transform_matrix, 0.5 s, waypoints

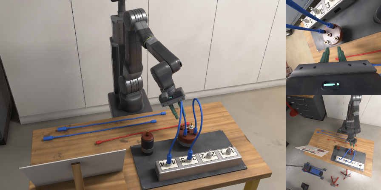R 560 134 143, 36 35 -86, -24 -86 -45, 26. Base. Camera 1556 -281 1043, -78 19 -59, 23 97 0
matrix: 0.902 -0.235 0.361 0.560 -0.366 -0.862 0.352 0.134 0.228 -0.450 -0.863 0.143; gripper: 0.026
base: 0.000 0.000 0.000

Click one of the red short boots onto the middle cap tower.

matrix: 0.663 -0.732 0.161 0.521 -0.675 -0.490 0.552 0.154 -0.325 -0.474 -0.818 0.115; gripper: 0.042
